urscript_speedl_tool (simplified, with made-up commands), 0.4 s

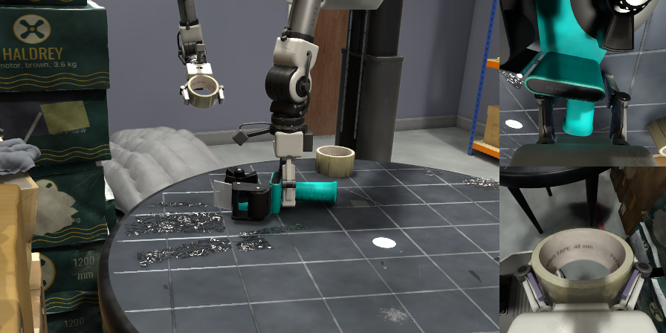R -117 347 1575, 22 54 -81, -97 0 -26, 87. L 87 409 1034, 4 100 -2, -3 2 100, 56. Camera 1149, 1 32 95, 100 -3 0

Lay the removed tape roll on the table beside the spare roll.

right: speedl(in_tool([0.000, -0.001, 0.000, 0.00, 0.00, 0.00]), a=5)
right: rq_move(45)
left: speedl(in_tool([0.016, 0.049, -0.141, -0.25, -0.07, -0.04]), a=5)
left: rq_move(107)
